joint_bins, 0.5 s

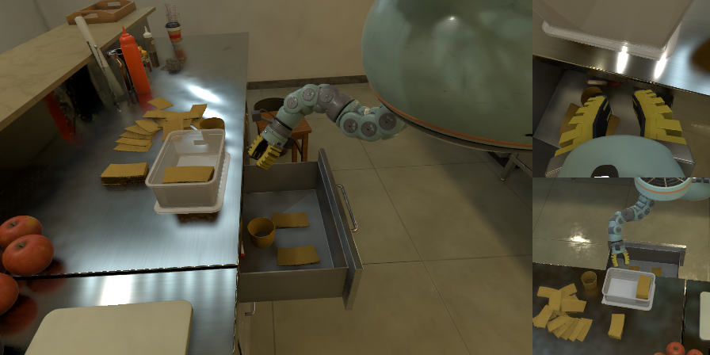R joints -48 -3 -6 30 27 -31 117, 318 326 219, -26 62 -74, 92 40 1, 32. Torso joints 689. Camera -386 303 725, 77 0 -63, -3 -100 -5

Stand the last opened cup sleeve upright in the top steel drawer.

146 154 127 117 120 118 152 88 129
